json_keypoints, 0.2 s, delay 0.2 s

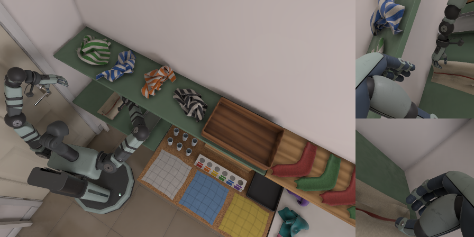R 582 -98 78, 28 32 -91, 64 64 42, 22, tips 13 22 104, 17 57 105, 3 56 105, -10 56 102. L 347 103 462, 6 5 -100, -66 76 0, 81, tips 13 10 103, 18 -89 104, 3 -90 105, -11 -90 102. Base. Camera -144 -602 1431, 42 3 -91, 19 -98 6
{"right": {"points": [547.9, -135.8, 186.3, 568.5, -111.5, 68.7, 595.3, -84.5, 86.5], "thumb": [12.6, 21.9, 104.2], "index": [17.2, 56.7, 105.1], "middle": [3.3, 56.2, 105.2], "ring": [-10.3, 56.4, 102.4]}, "left": {"points": [339.8, 97.4, 581.7, 314.2, 141.2, 461.8, 380.1, 65.2, 462.2], "thumb": [12.6, 10.3, 103.3], "index": [17.7, -89.0, 104.3], "middle": [3.4, -89.5, 105.3], "ring": [-10.5, -90.1, 102.1]}, "base": [0.0, 0.0, 0.000]}

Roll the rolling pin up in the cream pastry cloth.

{"right": {"points": [528.7, -157.2, 178.9, 544.5, -124.8, 62.5, 561.8, -91.6, 81.7], "thumb": [12.6, 22.0, 104.2], "middle": [3.1, 56.6, 105.1], "ring": [-10.8, 56.5, 102.4]}, "left": {"points": [339.9, 97.2, 581.6, 314.3, 140.9, 461.8, 380.2, 64.9, 462.2]}, "base": [0.0, -0.2, 0.000]}
